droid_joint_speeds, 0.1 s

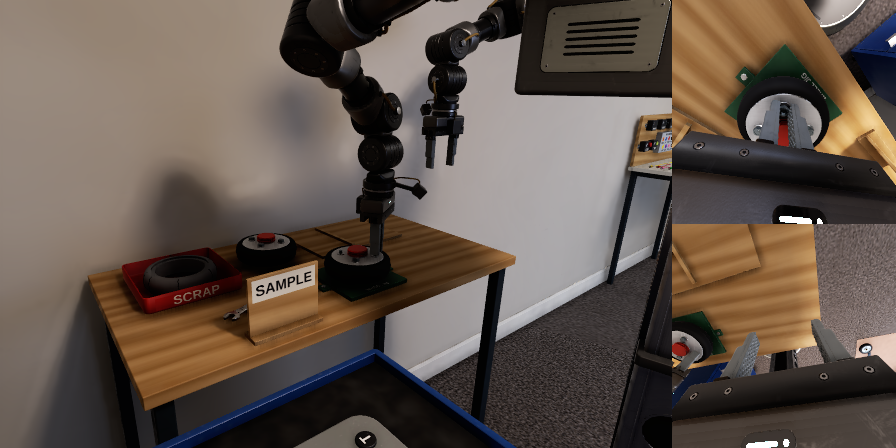R joints 95 44 -116 118 -68 -7 -3, 440 -300 1066, 0 0 -100, -26 -96 0, 70. L joints 77 -3 -123 86 -57 -11 17, 429 18 918, 0 0 -100, -30 95 0, 13. Torso joints 945. Base. Camera -46 770 1255, 59 -75 -30, -79 -62 1

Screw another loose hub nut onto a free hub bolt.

[-0.01, -0.01, 0.00, 0.00, 0.00, -0.01, 0.01, 0.36, -0.19, 0.11, 0.31, -0.06, -0.28, -0.20, -0.15, 0.75, 0.005, 0.000, 0.000, 0.00]
